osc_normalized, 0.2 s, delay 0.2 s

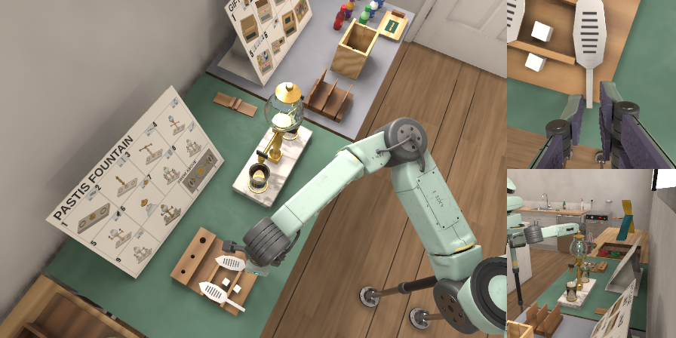R 680 63 75, 4 0 -100, 14 -99 0, 15. Base. Camera 668 232 961, 11 -42 -90, -94 -34 4

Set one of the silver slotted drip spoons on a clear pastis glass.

[0.000, 0.000, -0.035, 0.000, 0.000, 0.000, 0.75, 0.000, 0.000, 0.000]
